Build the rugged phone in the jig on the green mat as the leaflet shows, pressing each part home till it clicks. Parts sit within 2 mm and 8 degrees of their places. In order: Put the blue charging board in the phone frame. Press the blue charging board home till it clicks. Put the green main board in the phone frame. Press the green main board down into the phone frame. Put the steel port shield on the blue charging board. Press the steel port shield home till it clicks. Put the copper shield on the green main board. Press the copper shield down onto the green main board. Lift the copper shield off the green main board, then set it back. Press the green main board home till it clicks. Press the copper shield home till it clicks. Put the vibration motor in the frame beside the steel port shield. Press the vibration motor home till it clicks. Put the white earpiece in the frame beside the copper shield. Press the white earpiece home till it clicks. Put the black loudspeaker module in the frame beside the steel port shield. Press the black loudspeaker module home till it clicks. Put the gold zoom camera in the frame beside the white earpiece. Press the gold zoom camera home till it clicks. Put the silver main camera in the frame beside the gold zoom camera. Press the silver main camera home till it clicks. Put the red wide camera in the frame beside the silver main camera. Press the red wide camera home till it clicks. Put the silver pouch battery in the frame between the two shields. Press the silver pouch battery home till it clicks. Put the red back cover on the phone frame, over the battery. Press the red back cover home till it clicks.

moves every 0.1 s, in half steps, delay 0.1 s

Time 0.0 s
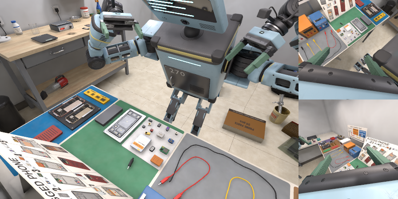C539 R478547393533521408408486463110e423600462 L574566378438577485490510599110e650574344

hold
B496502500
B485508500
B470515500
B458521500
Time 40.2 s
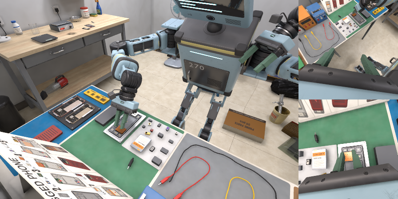C539 R466638370476584451410500544032e456593471 L586574384439578486490510599068e665580353

R503500498503466500500 L414538466500500503460
R504498499502466499500 L415540470501500502460
R501500502500466500500 L412544477500500500467
R500500500500464500500 L410546481
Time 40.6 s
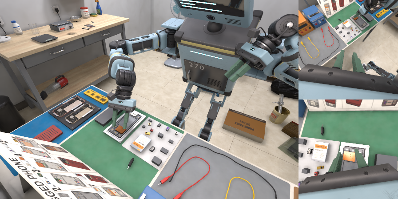C539 R467638370489585448402499520040e455593474 L568582377438577486490510599011e652585350

R502500499503464500500 L407548487501498504500
R502498499501466502500 L407550493505496507500
R504498499500466500500 L408552499505496507500
R501500502502464499500 L406554506503496505500
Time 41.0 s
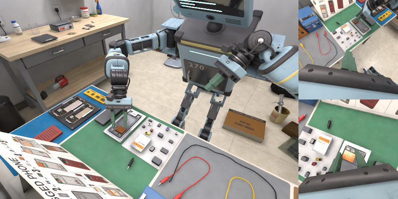C539 R467638370502585447400499494040e455593475 L548593374437576487488508599000e637592348

R501500502503464500500 L406556513503496505500
R503500500501466502500 L408556516503498505500
R503500500500466500500 L408556519505498507500
R503500500500464500500 L409556521505496507500
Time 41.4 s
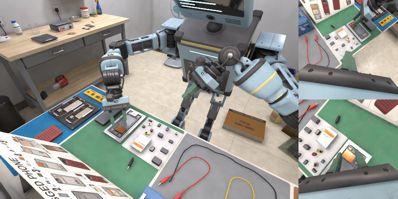C539 R467638370516586451405499468040e455594474 L529605377435575487486505599000e622599351

R501500502501464502500 L407558522503496505500
R501500502501466502500 L409556521503498505500
R501500502503466500500 L415554519503498505500
R504502502503464500500 L420552515503496505500
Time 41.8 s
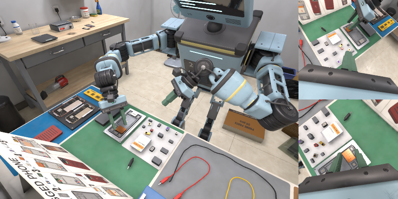C539 R468638370528586457417499445040e457595470 L509617381433573488484502599000e608606356

R504500502500464500500 L427550511
R503500500500466500500 L436544507
R501500502501468502500 L441542503500500503500
R501502502501472502500 L444542501
